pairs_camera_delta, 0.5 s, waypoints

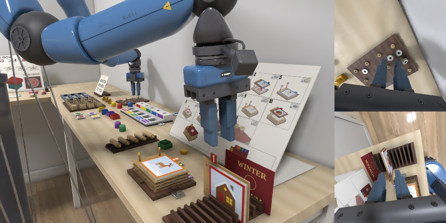R 89 40 421, 11 95 31, -91 22 -35, 24. L -184 -108 1453, 2 97 26, 98 3 -18, 19. Base. Camera 317, -2 -97 -26

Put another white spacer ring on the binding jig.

R: position x=+0 y=+0 z=+0 | L: position x=+0 y=+24 z=+7
